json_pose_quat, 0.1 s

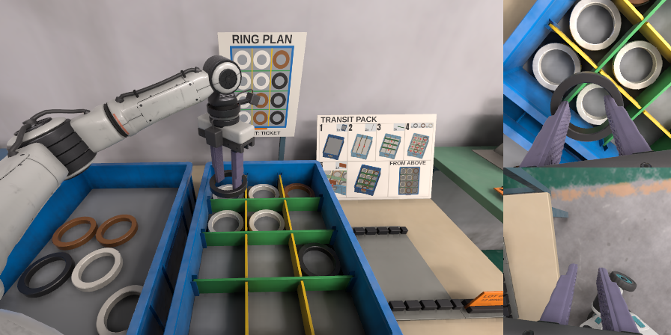R 370 -430 954, 0 0 -100, -96 -29 0, 28. L 517 302 928, -1 1 -100, -17 -99 -1, 49. Base. Camera 148 41 1292, 72 38 -58, 47 -89 0
{"right": {"position": [0.370, -0.430, 0.954], "rotation": [0.000, 0.803, -0.597, 0.003], "gripper": 0.028}, "left": {"position": [0.517, 0.302, 0.928], "rotation": [0.003, -0.996, 0.086, 0.006], "gripper": 0.049}, "base": [0.000, 0.000, 0.000]}

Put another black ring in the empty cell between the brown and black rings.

{"right": {"rotation": [0.000, 0.803, -0.597, 0.002]}, "left": {"position": [0.533, 0.252, 0.927], "rotation": [0.002, -0.996, 0.086, 0.004], "gripper": 0.052}}
